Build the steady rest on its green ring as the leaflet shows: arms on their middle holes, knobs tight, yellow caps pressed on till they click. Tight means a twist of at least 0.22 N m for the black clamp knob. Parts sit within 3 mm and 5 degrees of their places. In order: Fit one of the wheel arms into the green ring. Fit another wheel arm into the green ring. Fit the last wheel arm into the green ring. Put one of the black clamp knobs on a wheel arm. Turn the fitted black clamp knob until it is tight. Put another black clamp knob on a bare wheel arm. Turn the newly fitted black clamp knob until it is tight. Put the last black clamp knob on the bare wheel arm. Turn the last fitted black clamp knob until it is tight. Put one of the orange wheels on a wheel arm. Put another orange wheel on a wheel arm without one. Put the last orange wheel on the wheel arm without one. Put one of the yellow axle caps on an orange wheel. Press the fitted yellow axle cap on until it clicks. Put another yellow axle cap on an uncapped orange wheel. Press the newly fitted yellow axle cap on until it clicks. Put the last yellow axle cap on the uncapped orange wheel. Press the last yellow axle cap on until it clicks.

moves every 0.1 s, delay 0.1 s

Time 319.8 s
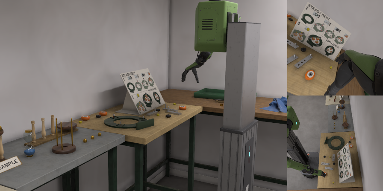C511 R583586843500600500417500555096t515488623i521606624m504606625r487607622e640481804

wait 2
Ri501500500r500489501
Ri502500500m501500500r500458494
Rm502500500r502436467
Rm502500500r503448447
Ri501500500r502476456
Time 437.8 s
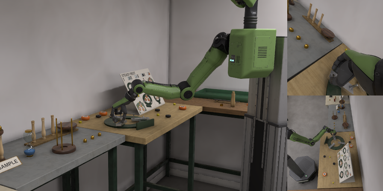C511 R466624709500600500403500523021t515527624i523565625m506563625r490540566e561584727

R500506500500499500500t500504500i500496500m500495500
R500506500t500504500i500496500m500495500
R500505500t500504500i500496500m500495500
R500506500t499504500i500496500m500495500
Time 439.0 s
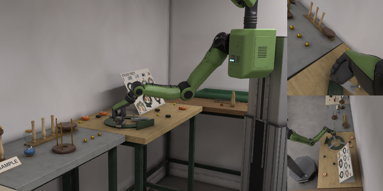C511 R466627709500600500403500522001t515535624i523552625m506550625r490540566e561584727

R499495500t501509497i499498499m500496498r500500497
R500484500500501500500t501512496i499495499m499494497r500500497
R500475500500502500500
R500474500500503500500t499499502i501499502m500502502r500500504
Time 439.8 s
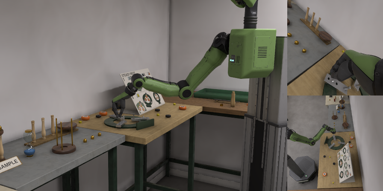C511 R466616709500600500403500526000t516541624i524551626m507551625r490540566e559583727

Rt500506498i499496498m499496499r500500497
Rt500504499i500499500
Rt500492502i501513503m499493492
Rt500476504i499532504m499488474r500500501
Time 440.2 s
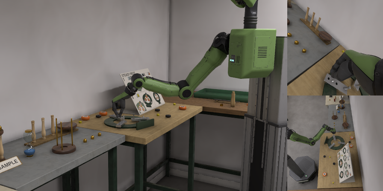C511 R466616709500600500403500526000t515541624i524551626m506549625r490540563e559583727

Rt497454500i493547499m500491459r500500502
Rt499457498i494542497m501500462r500500503
Rt500468495i495523496
Ri496512496
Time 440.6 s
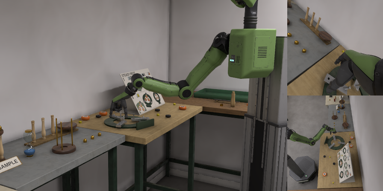C511 R466616709500600500403500526056t514498626i519598626m506540581r490540566e559583727

Rm500502497
Rm500502497
Ri499503499
hold
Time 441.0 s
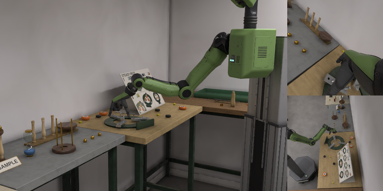C511 R466616709500600500403500526070t515488623i516603625m506543575r490540566e559583727

Rm500500499
hold
hold
R506493509500505500500t500512501i500493501
R513485519500510500500t500517501i500489501
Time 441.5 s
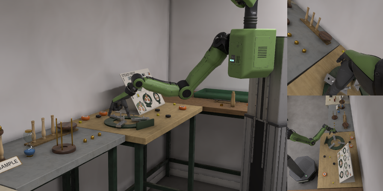C511 R466616709500600500403500526071t515488623i515605624m506544574r490540566e559583727

R519478528500515500500i500488501
R522476532500518500500t500513500i500487500
R519481526499515504500i500486500
R512488516498510507500t500508500i500488500
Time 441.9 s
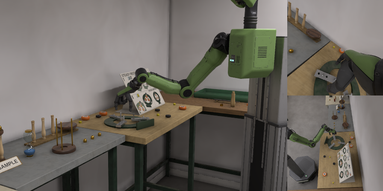C511 R473608720499600500411500545047t515505624i515591625m506543574r490540566e561582737

R506494508499504505500t500506500i500494500
R502498503500501502500t500503500
Rt500507500i500494500m500500498r500500498
Rt500500501i500498500m501500500r500499500
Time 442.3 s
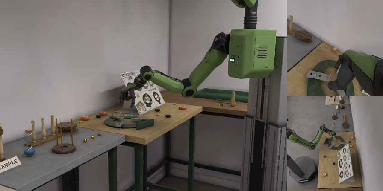C511 R477604725492600498415494552033t515514624i515580625m506543574r490540566e565583743

Rt500500501i499500500m500500501r500499500 B500500499
Rt500498500m500500501r500500501 B500500492
B500500480
B500500465
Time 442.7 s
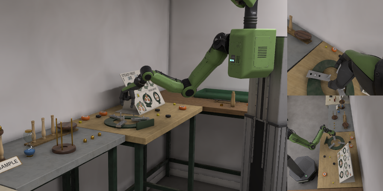C511 R477604726492600498416494553032t515514625i515579625m506543574r490540566e566583743

B500500451
B500500441
R501499501 B500500433
B500500429
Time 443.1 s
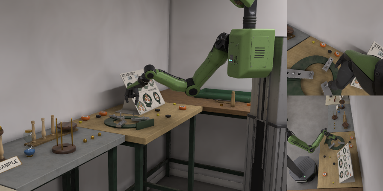C511 R484605748492600500424494564032t515514624i514579625m506544574r490540566e574583754

B500500427
R500500500 B500500429
B500500434
R500500500 B500500442
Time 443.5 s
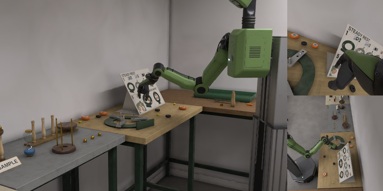C511 R502604782492600501439494579032t515514624i514579625m506544574r490540566e591583767

B500500452
B500500465
B500500479
R499500499
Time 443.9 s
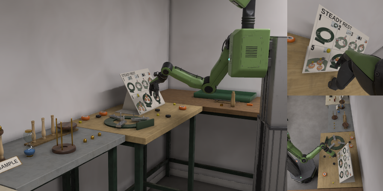C511 R518604802492600503452494587032t515514624i514579625m506544574r490540566e604583774

hold
R499499499
hold
hold
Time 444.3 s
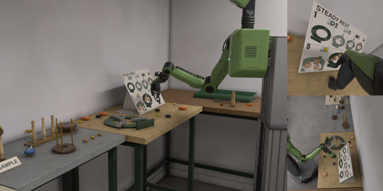C511 R520605803492600503453494588032t515514624i514579625m506544574r490540566e605583774

R502504505498503496500
R505510511497506492500
R511519520498509494500
R516524527500512498500
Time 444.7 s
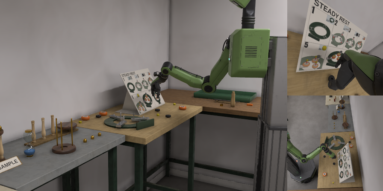C511 R521606805498600500456499590032t515514624i514579625m506544574r490540566e603582774

R517522526500511500500
R513516520500508500500
R507509510500504500500
R502502503
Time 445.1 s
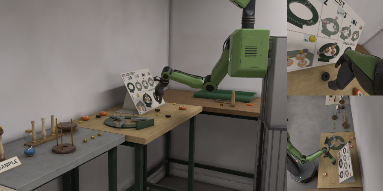C511 R527616815500600500470500596032t515514624i514579625m506544574r490540566e606581777

hold
R501499500500500500500
R501500500
R500501500
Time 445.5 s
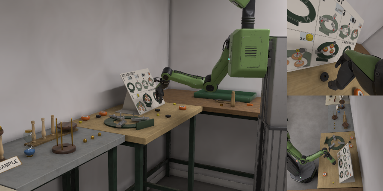C511 R527616816500600500472500596032t515514624i514579625m506544574r490540566e607581778

hold
hold
R500501500
hold
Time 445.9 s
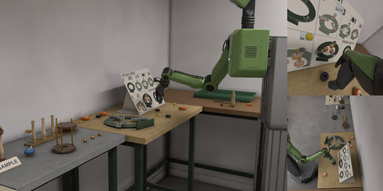C511 R527617816500600500472500596032t515514624i514579625m506544574r490540566e607581778

R500500500
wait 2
R497507499500498500500
R494515499500494500500
R493525500500492500500
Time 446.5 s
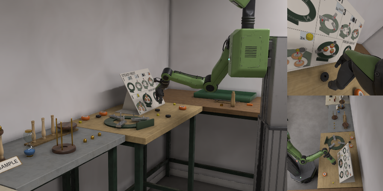C511 R527618816500600500470500596032t515514624i514579625m506544574r490540566e607581777

R495532500500491500500
R497528499500493500500
R500518499500495500500
R500508500
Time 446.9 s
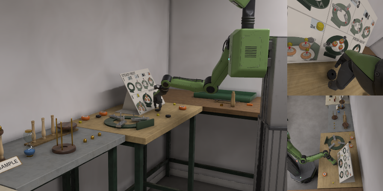C511 R524630816501600500459501591032t515514624i514579625m506544574r490540566e607583775

R500503500
R500500500500500501500
hold
Rt500503500i500497500
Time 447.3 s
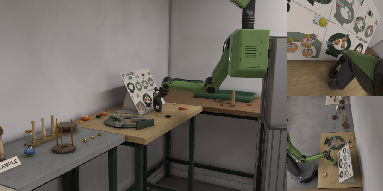C511 R524632816500600500457500590032t515514624i514579625m506544574r490540566e607584774

Rt500506500i500495500
hold
Rt500505500i500495500
Rt500504500i500495500
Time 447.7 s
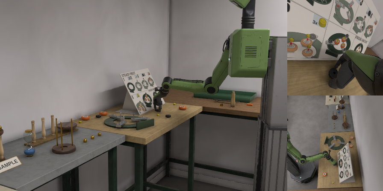C511 R524632816500600500457500591026t515519624i515576625m506543574r490540566e608584774

Rt500504500i500495500
Rt500504500i500495500
Rt500504500i500495500
Rt500505500i500495500
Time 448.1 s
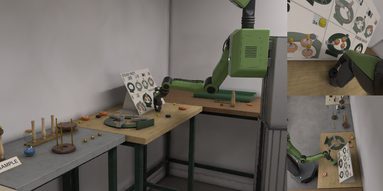C511 R524632816500600500457500591018t515523625i515570625m506543574r490540566e608584774

Rt500504499i501496499
Rt501509498i502491498m500500498r500500497
Rt501514496i502486496m500500497
Rm500500497r500500497
Rt501514496i501485496m500500497r500500497
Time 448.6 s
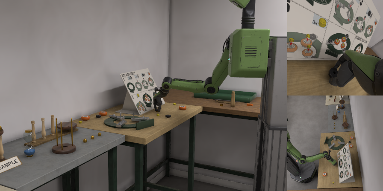C511 R524632816500600500458500591016t515525624i516569625m506543572r490540564e608584774

Rm500500497
Rm500500497r500500497
Rt501514497m500500497r500501497
hold
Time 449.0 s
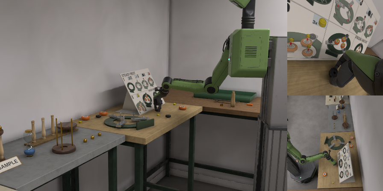C511 R525632816500600500458500591016t515525624i515569625m506544569r490540561e608584774

Rm500500497r500501497
hold
R500499500m500500497r500501498
R500488500500502500500
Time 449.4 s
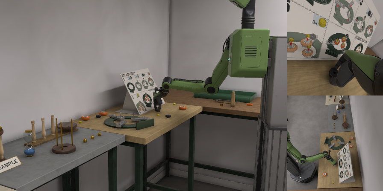C511 R524632816500600500458500591016t515525624i515568625m506544565r490542557e608584774

R499473499500505500500
R495465488500502500500m500501499r500501499
R490466474500495500500
R486478459500486499500
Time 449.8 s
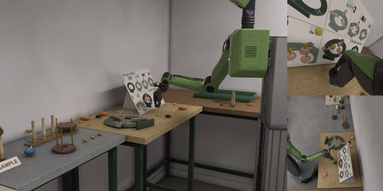C511 R524622814500600500461500592016t515525624i515568625m506544563r490542556e606583775

R482491450500479499500
R480499445500476500500
R479500444500475500500
R479500444500476500500
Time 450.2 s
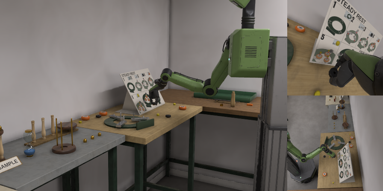C511 R517616794500600500437500578016t515525624i515568625m506544563r490543556e604587767

R479500444500477500500
R479500443500477500500
R480500444500478500500
R483500452499482501500
